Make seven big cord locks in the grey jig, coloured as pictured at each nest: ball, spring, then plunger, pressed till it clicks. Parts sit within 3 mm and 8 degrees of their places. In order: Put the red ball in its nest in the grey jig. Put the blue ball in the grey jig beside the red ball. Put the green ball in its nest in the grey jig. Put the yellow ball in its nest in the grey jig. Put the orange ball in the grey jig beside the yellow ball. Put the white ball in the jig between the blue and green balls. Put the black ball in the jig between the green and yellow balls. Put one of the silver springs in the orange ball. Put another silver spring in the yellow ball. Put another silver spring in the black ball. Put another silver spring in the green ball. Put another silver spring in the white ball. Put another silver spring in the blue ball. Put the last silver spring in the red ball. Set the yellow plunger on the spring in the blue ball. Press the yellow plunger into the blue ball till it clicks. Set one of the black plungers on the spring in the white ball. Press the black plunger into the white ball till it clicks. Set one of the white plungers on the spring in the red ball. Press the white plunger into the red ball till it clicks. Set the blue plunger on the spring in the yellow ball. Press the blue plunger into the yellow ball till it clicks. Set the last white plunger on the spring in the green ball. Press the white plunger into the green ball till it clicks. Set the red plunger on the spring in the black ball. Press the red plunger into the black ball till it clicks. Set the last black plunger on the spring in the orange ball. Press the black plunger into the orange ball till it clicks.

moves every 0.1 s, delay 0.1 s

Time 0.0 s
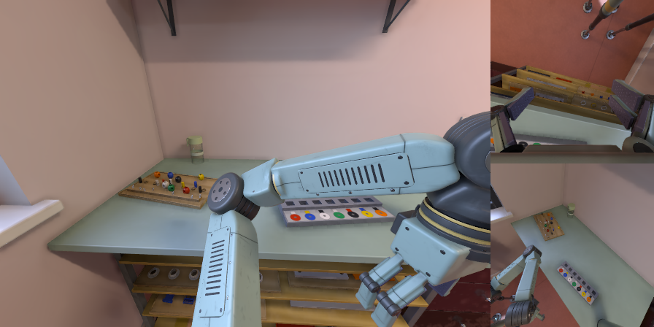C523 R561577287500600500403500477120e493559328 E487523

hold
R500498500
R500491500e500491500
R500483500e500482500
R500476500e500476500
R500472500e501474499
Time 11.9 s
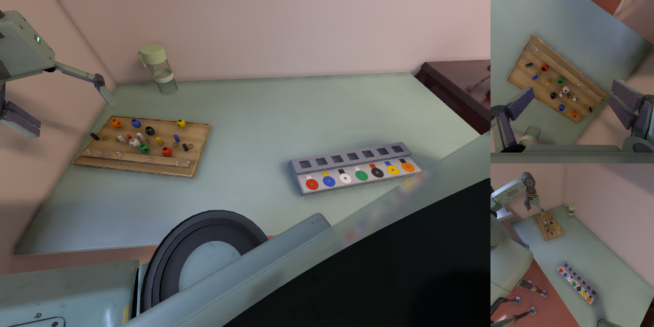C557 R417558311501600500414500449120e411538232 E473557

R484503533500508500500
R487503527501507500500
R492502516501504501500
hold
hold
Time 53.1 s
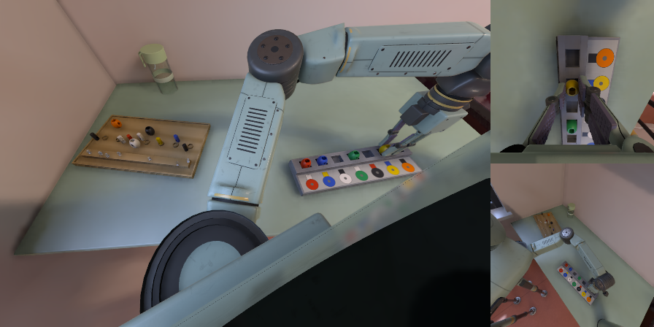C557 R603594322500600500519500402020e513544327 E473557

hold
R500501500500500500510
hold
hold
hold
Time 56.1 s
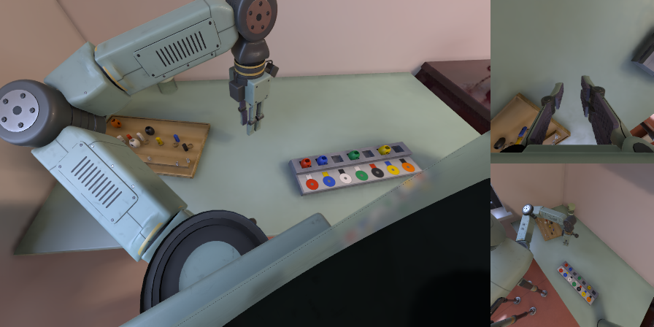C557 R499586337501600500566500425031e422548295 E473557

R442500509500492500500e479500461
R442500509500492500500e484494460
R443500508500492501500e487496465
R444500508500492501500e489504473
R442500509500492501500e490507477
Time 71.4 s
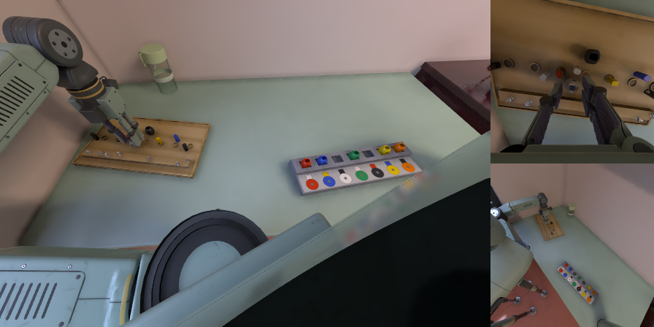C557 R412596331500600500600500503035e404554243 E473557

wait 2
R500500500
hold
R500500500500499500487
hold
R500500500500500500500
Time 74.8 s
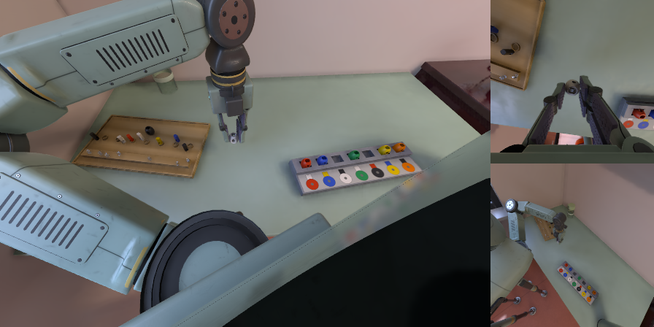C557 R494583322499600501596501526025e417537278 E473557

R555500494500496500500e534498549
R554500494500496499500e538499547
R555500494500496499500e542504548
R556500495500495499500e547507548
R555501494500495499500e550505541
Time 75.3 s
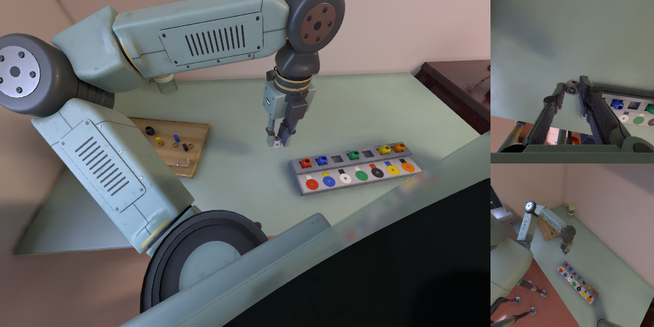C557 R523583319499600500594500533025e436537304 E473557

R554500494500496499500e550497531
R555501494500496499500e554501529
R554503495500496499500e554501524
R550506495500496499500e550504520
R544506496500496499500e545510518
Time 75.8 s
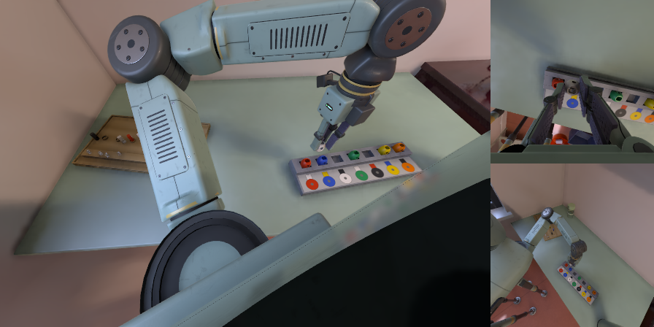C557 R552584316499600500591501541025e463538322 E473557

R530505497501497499500e531511512
R518504498500498499500
R508502499
R502501500500499500500
hold
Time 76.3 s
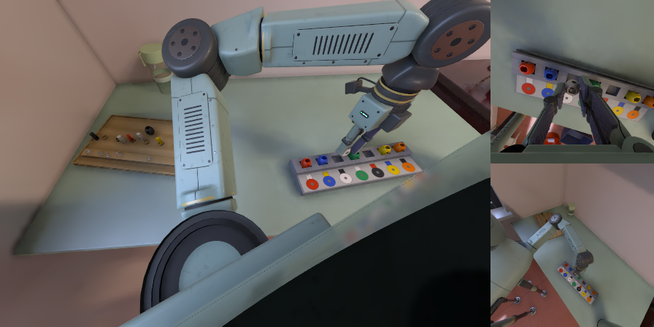C557 R566586315500600500589500545025e478540327 E473557

hold
R500508500
R500517500500499500500
R500519501
R500517501
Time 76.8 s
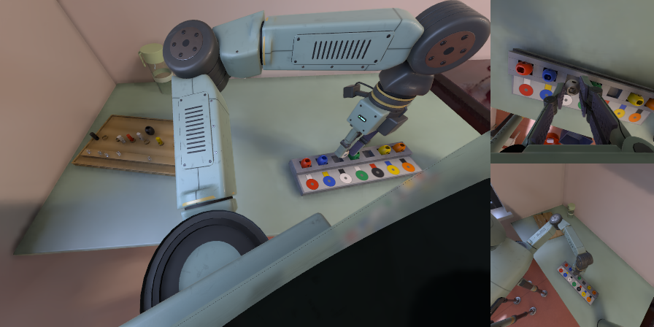C557 R566589315500600500589500546025e478541328 E473557

R500512500
R500509500
hold
hold
R500501500500500500510
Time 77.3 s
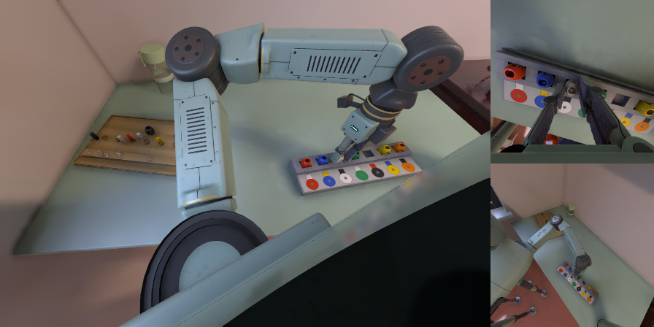C557 R566595315500600500589500546025e478544329 E473557

hold
hold
hold
R500498500
R500492500
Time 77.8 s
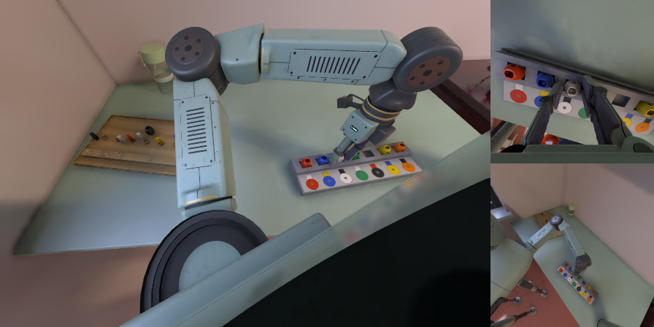C557 R566595315500600500589500546035e477544329 E473557

R499485500
R496479501
R491478502500502500500
R480485504500504500500e481501497
R468494506500505500500e470509497
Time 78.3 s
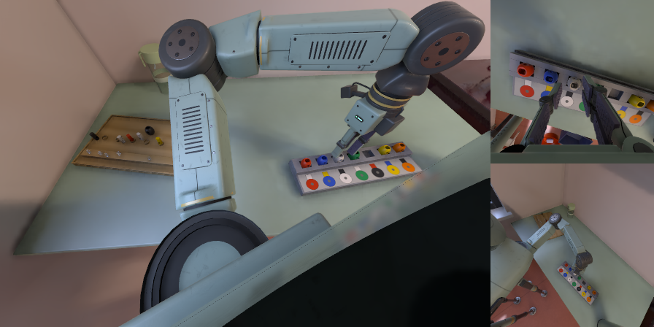C557 R564587315500600500589500546035e476540327 E473557

R456499509500505500500e458513494
R449500511500505500500e452514489
R446500511500506501500e449517486
R444501511500506501500e448509477
R446500511500506501500e449501470
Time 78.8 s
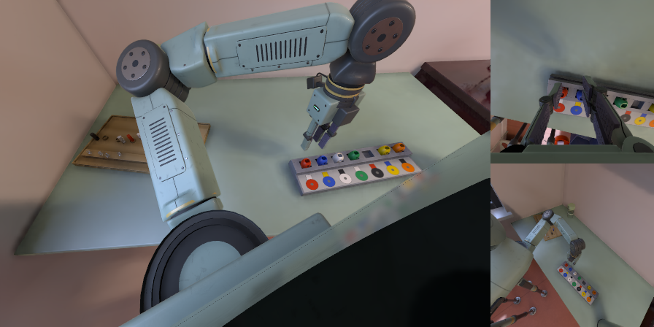C557 R542586320501600501593499537035e454547323 E473557

R446500511500505501500e450497464
R445500512499505501500e453500462
R444500512499506501500e456499458
R445500511500506500500e460499455
R446500511500505501500e464494452
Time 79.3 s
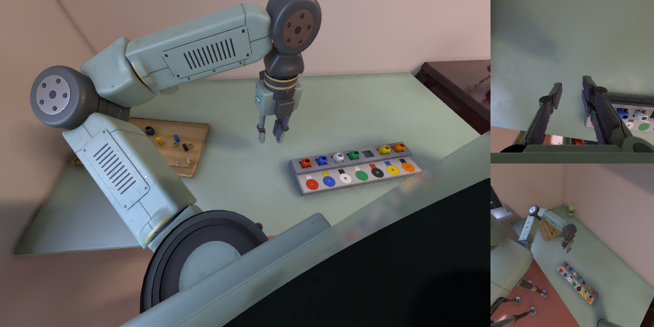C557 R513586326500600500596500527035e429548304 E473557

R445500511500505501500e470498455
R445500512500506501500e475496455
R446500512500506500500e479503461
R444499511500506501500e482502462
R445500511500506501500e486501465
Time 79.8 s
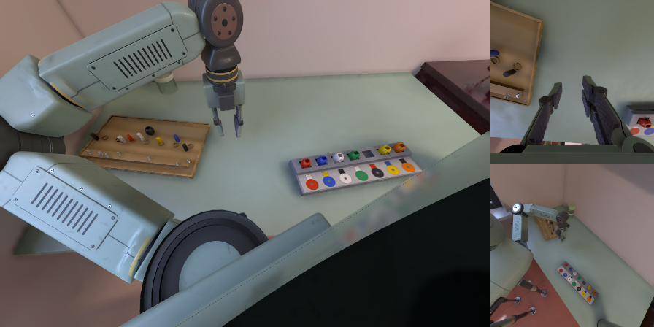C557 R485586331501600500598499518035e413548281 E473557

R446500511500506501500e490495465
R447500511500505501500e493495469
R445499512501505501500e494501477
R446500512501506501500e494506482
R445501512500506500500e497498482
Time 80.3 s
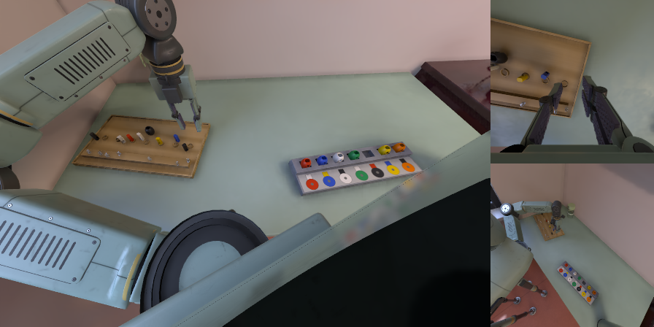C557 R456586337500600500600500508035e408548264 E473557

R446503511500506500500e498497485
R447504511501505501500
R451509510501505501500
R458513510500506501500
R471511507500505501500e500501499
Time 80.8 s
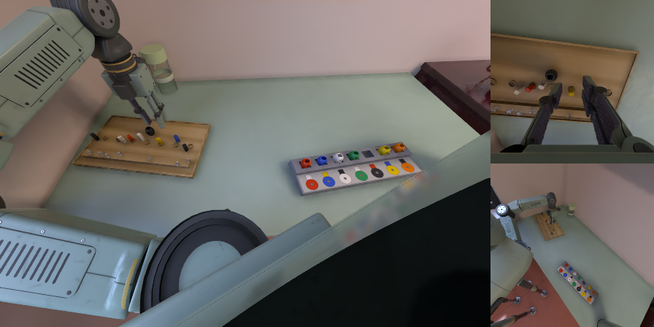C557 R428588342501600500600499498035e406550258 E473557

R483507505500503501500e503491497
R492503502e503490498
hold
hold
hold
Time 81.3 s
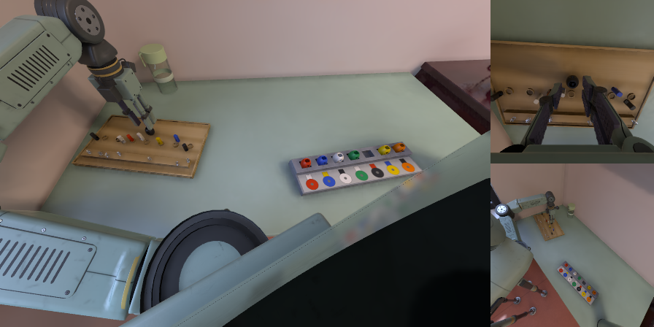C557 R419591344500600500600500493035e406548257 E473557

hold
hold
R500505500
R500510500500501500500
R500514500
R500514500
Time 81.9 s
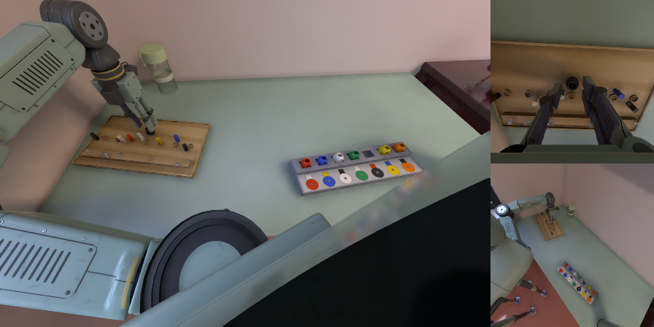C557 R419594344500600500600500492035e406549257 E473557

R500512500
R500508500
hold
R500501500
hold
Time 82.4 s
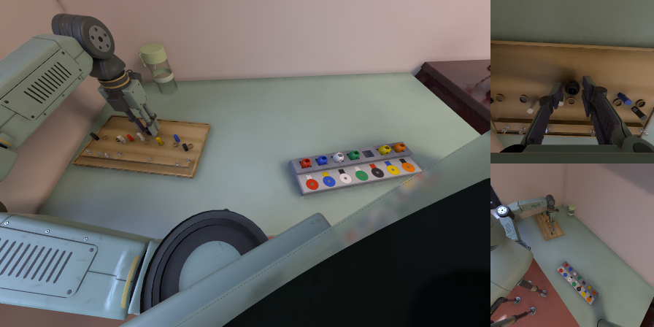C557 R419598344500600500600500492035e405552256 E473557

hold
R500500500500500500486
hold
hold
hold
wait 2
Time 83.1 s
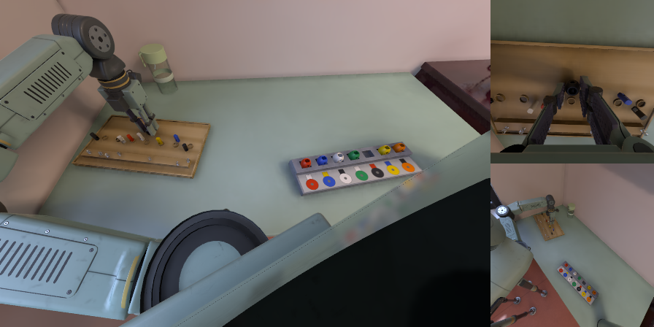C557 R419598344500600500600500492026e405552256 E473557

hold
hold
R500493500
R500484500
R501474500
R504470499
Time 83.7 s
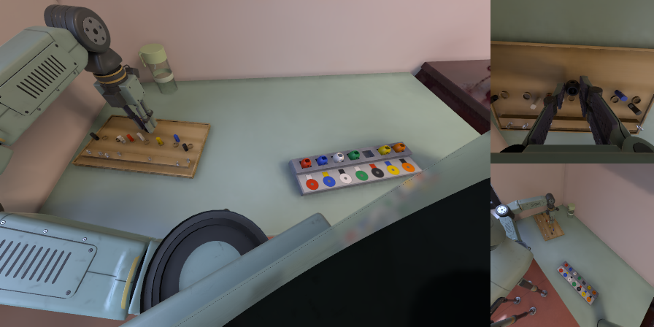C557 R419594344500600500600500492025e406550257 E473557

R512471498500499500500
R522479497500498500500
R536488495500498500500
R547496493500498500500
R553500492500497500500
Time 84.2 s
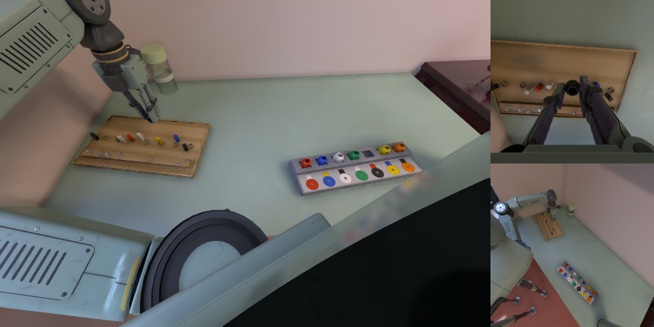C557 R431583343499600500600501494025e409543257 E473557

R555500492
R557500492500498499500
R557500491500498499500e507492515
R557501491500497499500e504503524
R557501492500497499500e506502528
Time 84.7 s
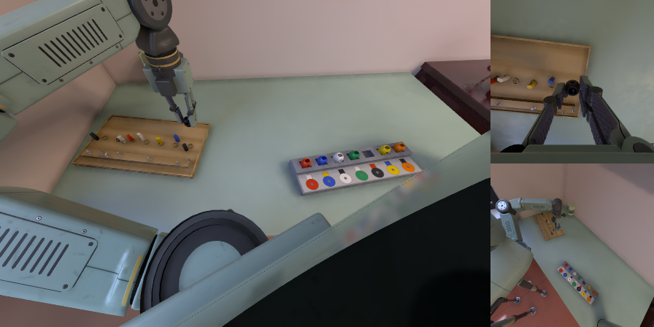C557 R460583338499600501600501499025e412537262 E473557

R557501492499498499500e509502533
R557500491499498499500e512501536
R557500492500497499500e515498536
R558500492e519501541
R556500492500498500500e523501542
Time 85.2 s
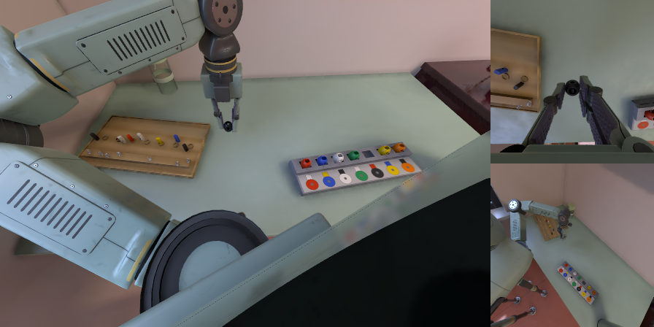C557 R490584334499600500600501504025e417538279 E473557

R557500491500498499500e527505546
R557500492500497499500e531500543
R558500492500497499500e536504545
R556500492e540499539
R556500492500498499500e543501538
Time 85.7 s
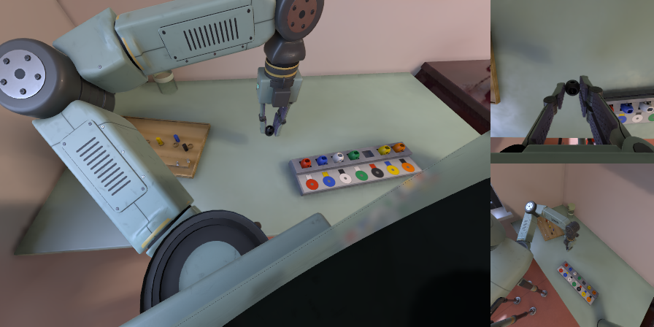C557 R519583330499600500600501508025e432538302 E473557

R556500492500497499500e546500535
R557500492e549499531
R556500491500498499500e552505530
R556500491500498500500e554503525
R556501492500497500500e554498518
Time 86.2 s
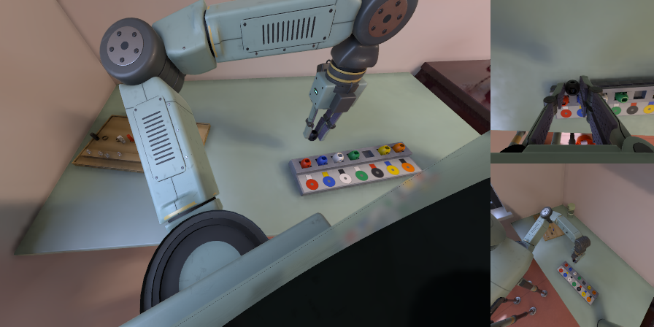C557 R549583325500600500599500512025e458538320 E473557

R556500492501497499500e555501515
R557501492e557508514
R556503492500498499500e556507509
R551506493500498499500e549502503
R544506494501498499500e542501500
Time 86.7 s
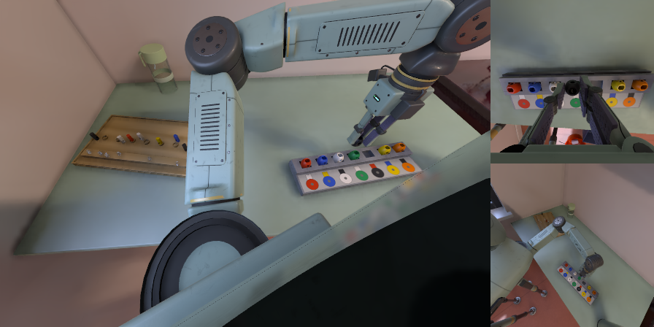C557 R578584321499600499599501516025e487540328 E473557

R530505496501498499500e528501499
R518504498e517499498
R508502500e507500499
hold
hold
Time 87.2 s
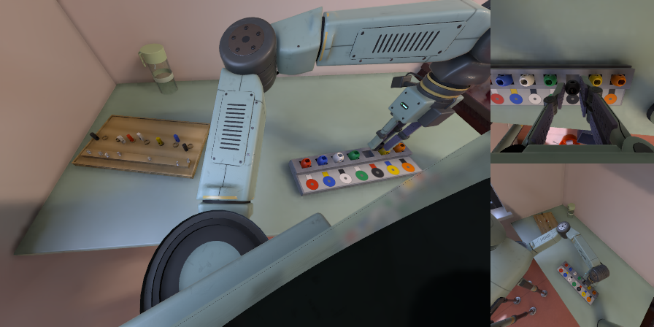C557 R590586319500600500598500518025e502540328 E473557

hold
R500509500
R500517501
R500520501
R500516501
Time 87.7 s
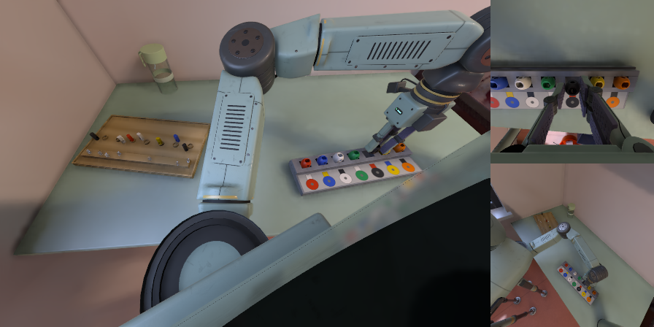C557 R590591320500600500598500518025e501542328 E473557

R500512500
R499508500
R499504500
R500502500
hold
hold
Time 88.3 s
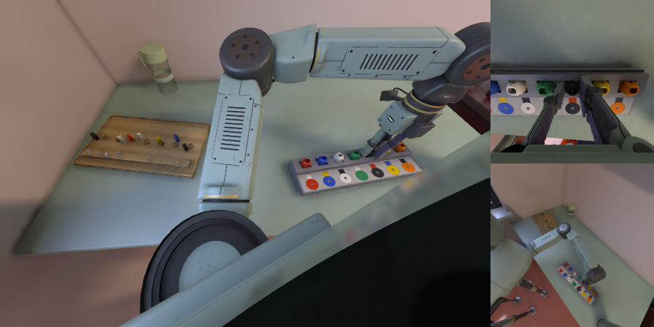C557 R590595320500600500598500518025e501544329 E473557

R500501500500500500510
R500499500500500500507
R500493500
R499486500500501500500
R496480500500502500500
R490478500500503500500
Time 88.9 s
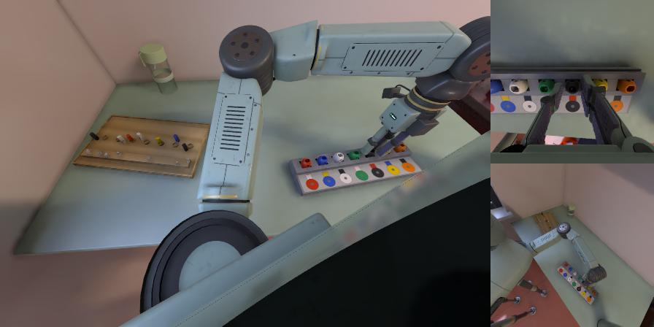C557 R590593319500600500598500518032e501543329 E473557

R478484499500505500500
R465493498500508501500
R453499498500509501500e456505502
R445500497500509500500e447509501
R441500497499509500500
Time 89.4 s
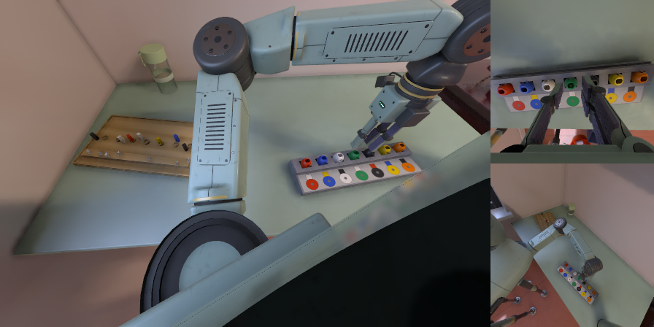C557 R576586319500600501600500507032e488541328 E473557

R440500497499509501500
R440500497499509501500
R440500497500509501500
R441500497500509501500e442505476
R441501497499509501500e442504470
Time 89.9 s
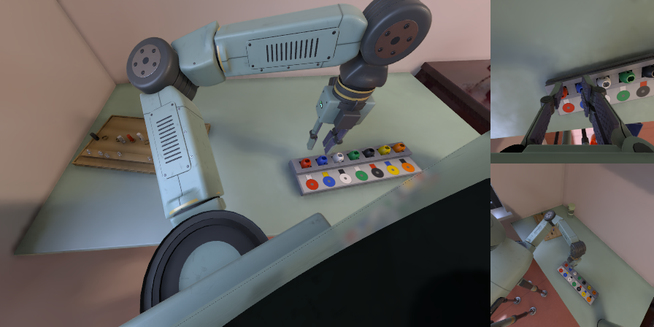C557 R546586317501600501600499491032e458547324 E473557

R440500497499509501500e442499461
R441500497499509501500e444498455
R441500497500509501500e447500450
R441500497500509501500e451502445
R441500497499509501500e456501440
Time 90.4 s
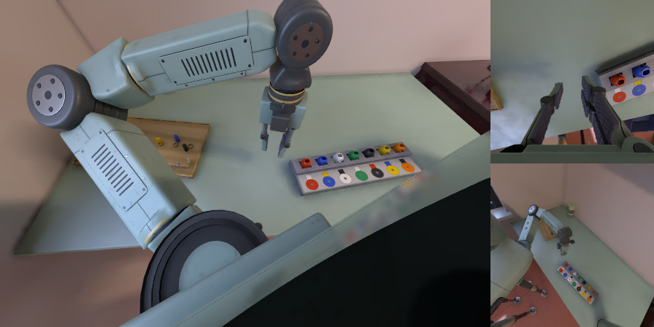C557 R515586316500600501597500475033e428548303 E473557

R442500497499509501500e462497434
R441500497500509501500e468501433
R441500497500509500500e475502432
R441502498500509500500e482498430
R442505498500509501500e489495433
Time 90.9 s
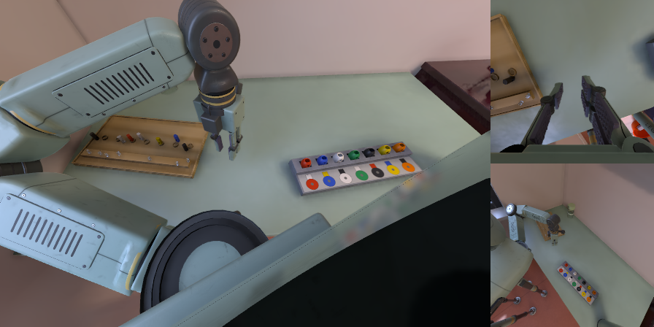C557 R484586314501600500591500460032e409549269 E473557

R447509497500509501500e495497443
R454512498500509501500e497503456
R467511499500507501500e498508474
R480507499500505501500
R491503500
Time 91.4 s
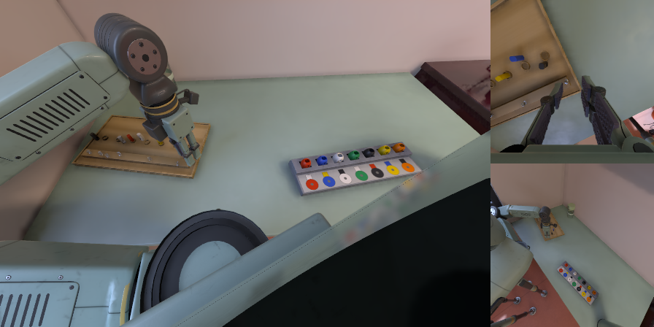C557 R459591312500600500584500446032e405550242 E473557

hold
hold
hold
R500500500500500500484
hold
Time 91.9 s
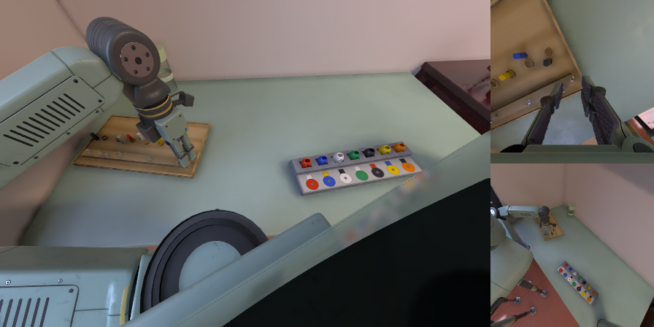C557 R456591312500600500583500444032e405551241 E473557

hold
hold
hold
hold
R500503500
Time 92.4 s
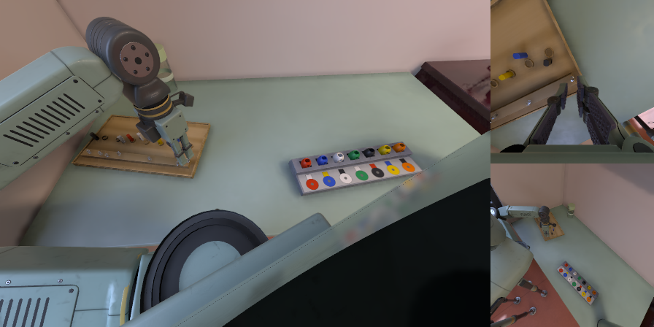C557 R456591312500600500583500444017e405551241 E473557

R500507500
R500511500
R500512500
R500512500
R500509500
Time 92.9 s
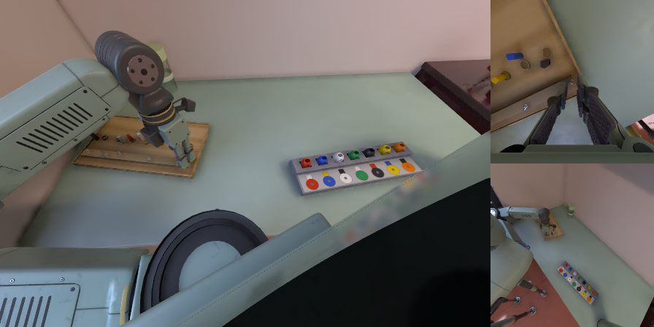C557 R456596312500600500583500444017e404553241 E473557

R500505500
hold
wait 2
R500500500500500500491
hold
hold
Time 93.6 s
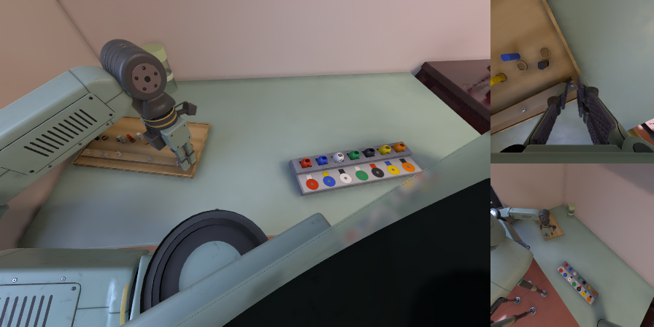C557 R456598312500600500583500444016e404554241 E473557

hold
hold
hold
R500500500500500500497
hold
hold
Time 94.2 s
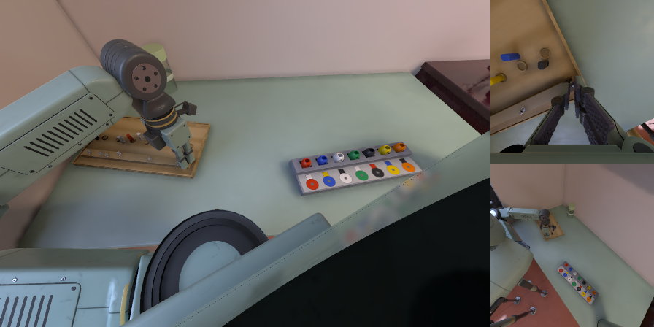C557 R456598312500600500583500444007e404554241 E473557

hold
hold
R500493500
R501484500500501500500
R504474501
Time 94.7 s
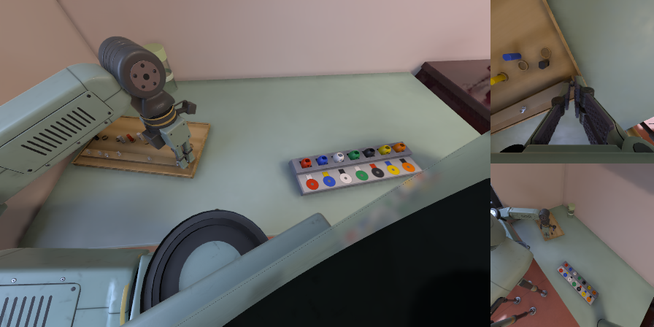C557 R456596312500600500583500444007e404554241 E473557

R509470501500502500500
R521473501500505500500
R534480502500507500500
R546490503499508500500
R554497504499508500500
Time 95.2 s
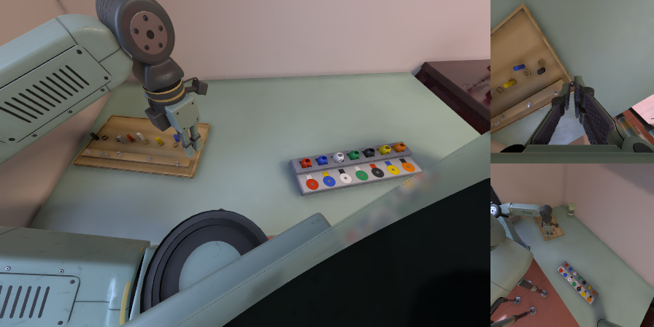C557 R467583313500600501578501438007e407545247 E473557

R558501504500508500500
R559501504500508499500e518489557
R558500504500507499500e520496561
R559501505500507499500e526501567
R558501504500508499500e532504567
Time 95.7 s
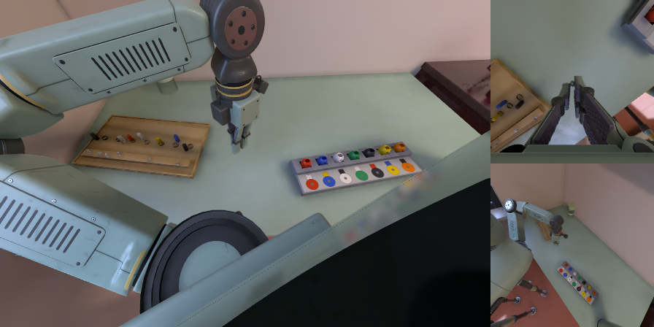C557 R497583315499600500569501428007e416536274 E473557

R559500504500508499500e538503563
R559500504500508499500e544504559
R560500505501508499500e549504555
R558501504500508499500e551500545
R559501504500508499500e555506544
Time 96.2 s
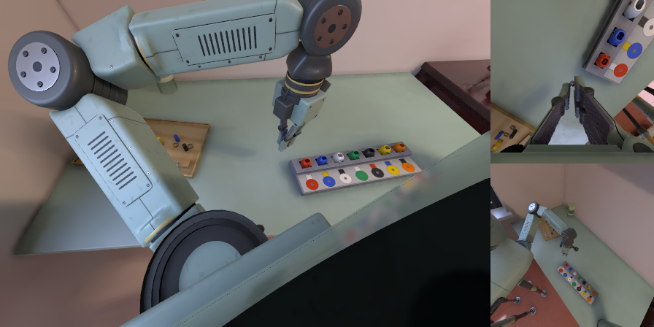C557 R528583318499600500558500418007e437537306 E473557

R559500504500508499500e557507538
R558500505501508499500e557500528
R558501505501507499500e556494519
R558500505501507499500e556496515
R559500505500508499500e557498511
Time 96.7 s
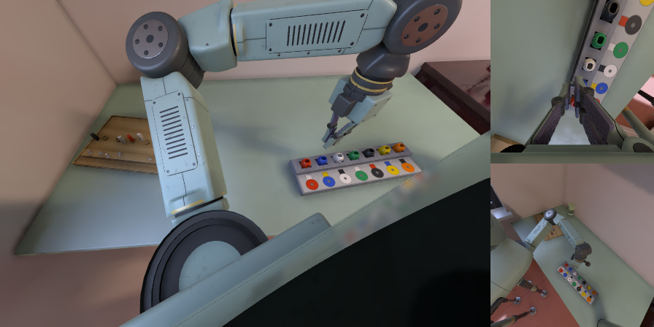C557 R558584320499600500546500411007e467537323 E473557

R558500505500508499500e557500508
R559501505501508499500
R558501505501508499500
R558502505501508499500
R557503506500508499500
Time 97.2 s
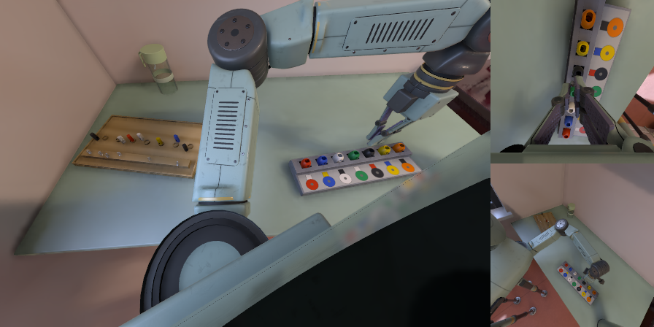C557 R589584322499600500533500405007e497537327 E473557

R552506505500508499500
R545507505501507499500
R532507504501506499500
R519505504501505499500
R508502503
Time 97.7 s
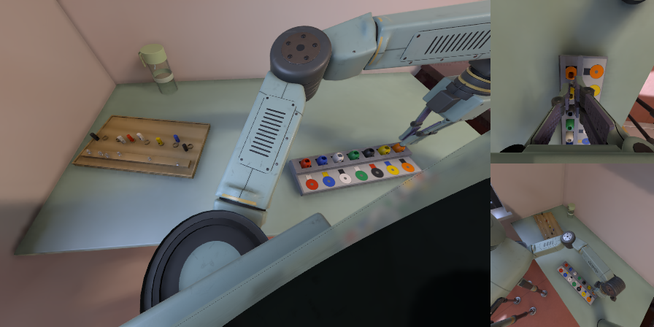C557 R612586323499600499520500402007e522541323 E473557

R502500502
R500500501
hold
R500501501
R499505501
R499510501
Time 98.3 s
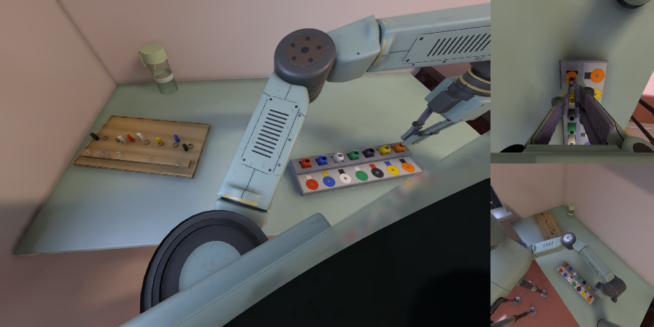C557 R613587324500600500519500402007e524542323 E473557

R499512501
R500511501
R500508500
R500505500
hold
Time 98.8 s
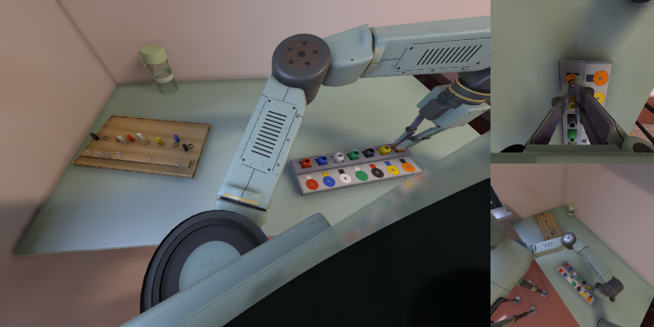C557 R613592324500600500519500402007e523544324 E473557

R500501500
hold
hold
R500501500500500500510
hold
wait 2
